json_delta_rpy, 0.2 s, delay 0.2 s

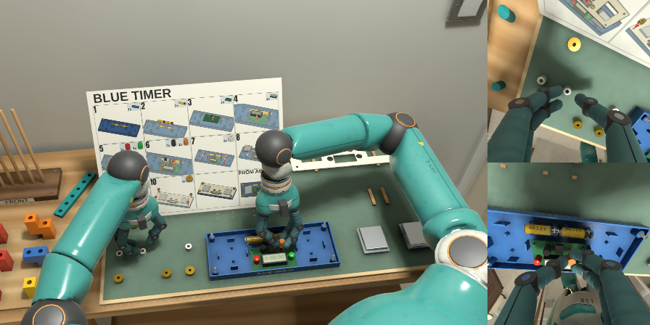R 401 -78 58, -24 6 -97, -34 -94 3, 1, tips 0 -9 146, 12 9 147, -12 10 147. L 573 161 53, 1 3 -100, -15 -99 -3, 17, tips 0 18 146, 12 -17 147, -12 -17 147. Base. Camera -39 353 985, 53 -40 -74, -60 -80 1

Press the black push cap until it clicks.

{"right": {"position": {"x": 0.3, "y": -0.4, "z": -4.6}, "rotation": {"roll": -1.4, "pitch": -1.2, "yaw": 0.4}, "grip": 0.00}, "left": {"grip": 0.13}}
